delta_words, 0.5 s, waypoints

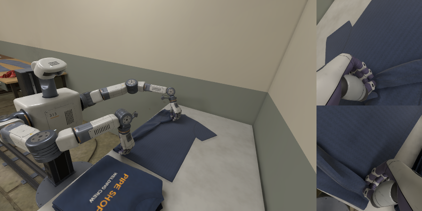R -158 584 642, -50 82 28, 72 57 -39, 0, tips 17 43 122, 22 59 125, 4 58 125, -13 56 122, -28 57 109. L 168 588 1022, -11 98 13, -63 -17 75, 0, tips 19 -46 121, 20 -63 126, 4 -56 124, -13 -56 122, -28 -58 109. Base. Camera 615, 4 42 90, 100 -8 0

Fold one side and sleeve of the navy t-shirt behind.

R right 10 up 3 near 5 open 37t498477502i499513500m500515500r500517500l500518500 L right 6 up 2 near 10 open 37t496525503i501490499m500483501r500484500l500483500
